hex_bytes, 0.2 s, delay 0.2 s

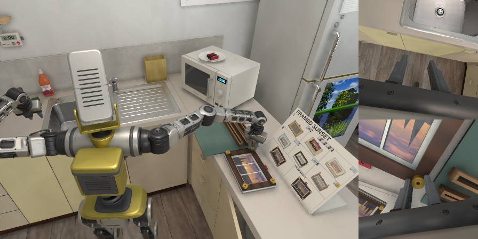R 405 957 992, 0 100 0, -79 0 61, 24. L -744 722 991, -14 87 47, 96 0 28, 40. Base. Camera 1007, -1 60 80, 100 1 0

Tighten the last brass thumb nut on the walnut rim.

8018018008147F0D9DD5D800800800800800800A33800800800
